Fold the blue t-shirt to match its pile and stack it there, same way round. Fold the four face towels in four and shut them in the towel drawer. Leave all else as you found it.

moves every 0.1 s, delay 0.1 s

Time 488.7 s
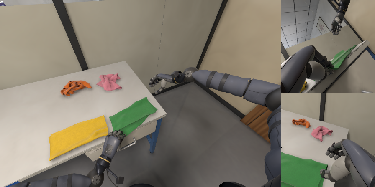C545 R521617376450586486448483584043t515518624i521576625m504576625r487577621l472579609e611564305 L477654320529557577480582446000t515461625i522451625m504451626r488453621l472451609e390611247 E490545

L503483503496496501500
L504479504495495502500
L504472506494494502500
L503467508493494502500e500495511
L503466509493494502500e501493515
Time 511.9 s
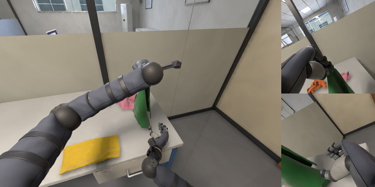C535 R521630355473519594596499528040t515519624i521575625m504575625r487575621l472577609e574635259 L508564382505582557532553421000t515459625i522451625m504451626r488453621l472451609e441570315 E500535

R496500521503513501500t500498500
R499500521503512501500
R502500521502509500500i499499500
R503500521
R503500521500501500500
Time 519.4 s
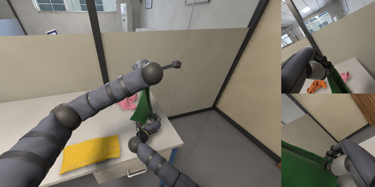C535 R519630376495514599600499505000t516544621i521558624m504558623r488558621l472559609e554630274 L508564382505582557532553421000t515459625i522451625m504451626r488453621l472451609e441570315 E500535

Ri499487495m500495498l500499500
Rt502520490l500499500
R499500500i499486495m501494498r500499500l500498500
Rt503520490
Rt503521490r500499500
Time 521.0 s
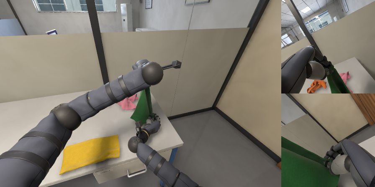C535 R519630376495514599600499505000t516545622i520558625m504555624r488552622l472555609e553630274 L508564382505582557532553421000t515459625i522451625m504451626r488453621l472451609e441570315 E500535

hold
hold
hold
hold
hold
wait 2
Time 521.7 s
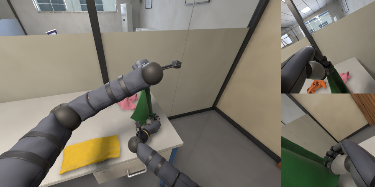C535 R519630376495514599600499505000t516545622i520558625m504555624r488552622l472555609e553630274 L508564382505582557532553421000t515459625i522451625m504451626r488453621l472451609e441570315 E500535

hold
hold
hold
hold
R501499499499498500500 L499499499
R503497499498496500500 L498498499500500499500
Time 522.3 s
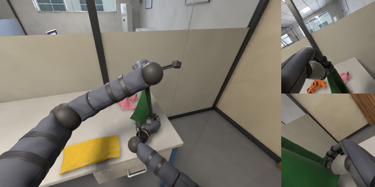C535 R519630376495514599600499505000t516545622i520558625m504555624r488552622l472555609e553630274 L508564382505582557532553421000t515459625i522451625m504451626r488453621l472451609e441570315 E500535

R504496500496494500500 L496497498
R505495500495493499500 L495497497500501499500
R507493500494491498500 L493497497500502499500
R508491500493488498500 L492496496499502499500
R509490501493487497500 L492496495
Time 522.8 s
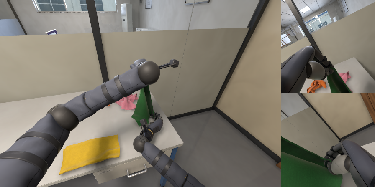C535 R521628376483522596598499517000t516545622i520558625m504555624r488552622l472555609e561631273 L505563381507582557531553421000t515459625i522451625m504451626r488453621l472451609e438570314 E500535

R509490500494487497500e530495501 L493497495499501499500
R508490500494488497500 L493498495499502498500
R508490501494488496500 L491498495
R508489501494487495500 L490499494499501499500
R508488501494487495500 L491499493499501498500
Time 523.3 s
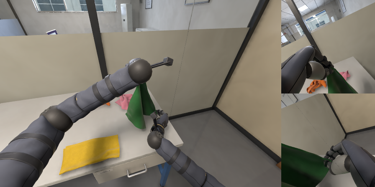C535 R524624376463535586591497541000t516545622i520558625m504555624r488552622l472555609e576628273 L501562378510583555530550419000t515459625i522451625m504451626r488453621l472451609e433571313 E500535

R509488501494488495500 L491499493499501498500
R510488502495488495500 L491500493499501499500
R509488502495487494500e530481507 L490501493499501498500
R509488501496487494500e529479508 L490501492499501498500
R509487501496488493500 L490500492499501498500
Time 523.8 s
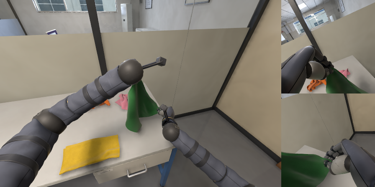C535 R529618376448548571578493562000t516545622i520558625m504555624r488552622l472555609e591621276 L496562374514583554530548418000t515459625i522451625m504451626r488453621l472451609e428574312 E500535

R509487501496488493500 L490500492498502498500
R509486502497487493500 L490500491498502498500
R509486502497487493500 L490501491499501498500
R508486501497488493500 L490501491499501497500e489501496
R508486501498488493500 L491501491498501497500
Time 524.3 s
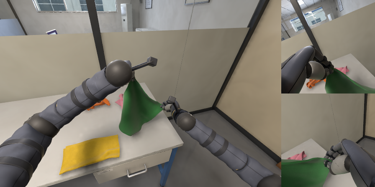C535 R533611376440559554560488579000t516546621i520558625m504555624r488552622l472555609e605609279 L491562369519584551530545416000t515459625i522451625m504451626r488453621l472451609e422576310 E500535

R507485500498488492500 L491501491498501498500
R507485500498488492500 L492501491498501498500
R506484500498488492500e515472505 L492502490498502497500
R506484499498488492500 L491504490498502497500
R506483499499488492500 L491506490498502497500
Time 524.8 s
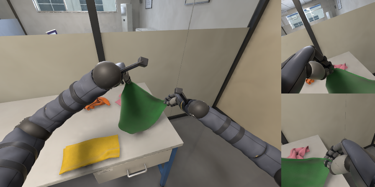C535 R537603376439570538539484591000t516546621i520558625m504555624r488552622l472555609e613595282 L486563364524584548530541414000t515459625i522451625m504451626r488453621l472451609e415578307 E500535

R506482498499488492500 L492507490498502497500
R506481498500488492500l501499500 L493507490497502497500
R505482498500488492500 L493508490497502497500
R504482497500488492500 L495509489497502497500
R504482496501488492500 L495510489497502497500
